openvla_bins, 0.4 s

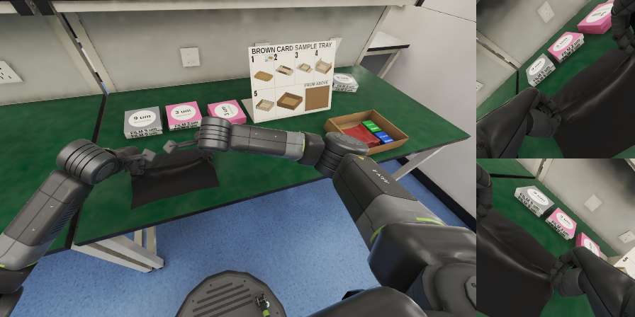R -113 -8 609, -5 61 79, -35 -75 56, 0, tips 16 46 122, 21 59 125, 5 55 124, -13 53 122, -28 55 109. L -313 45 568, -5 62 78, 23 77 -60, 0, tips 17 -49 120, 21 -62 125, 4 -57 124, -12 -56 121, -28 -58 109. Base. Head -17 43. Camera 535, 5 -62 -78

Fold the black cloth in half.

128 125 125 128 128 128 0 128 128 128 128 128 128 128 128 128 128 128 128 128 128 128 128 125 125 128 128 128 0 128 127 128 128 129 128 128 130 128 127 129 128 128 129 128 128 128 128 128 128
